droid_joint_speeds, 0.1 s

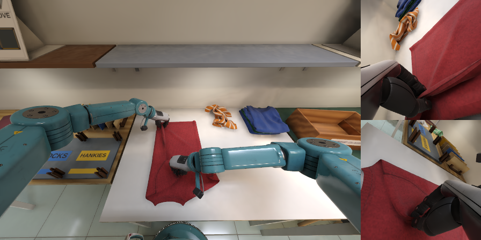R joints 68 30 -96 120 34 -56 40, 358 6 808, 0 -1 -100, 50 87 -1, 0, tips 14 42 124, 22 53 126, 4 42 122. L joints 86 23 -104 62 100 -32 -37, 626 105 806, 16 11 -98, -41 91 4, 0, tips 15 -38 125, 21 -52 125, 6 -51 126. Torso joints 283. Base. Head 0 46. Camera 159 0 1339, 70 0 -72, 0 -100 0

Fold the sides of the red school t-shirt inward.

[0.08, 0.04, -0.02, 0.03, 0.16, 0.00, -0.12, 0.70, -0.001, -0.096, 0.006, -0.004, 0.076, 0.001, -0.002, 0.061, -0.001, -0.01, 0.03, -0.01, 0.06, -0.06, 0.19, 0.18, 0.68, -0.003, 0.090, 0.010, -0.004, -0.068, 0.003, 0.001, -0.050, -0.003, -0.001, 0.000, 0.000, 0.00, 0.00, 0.00]
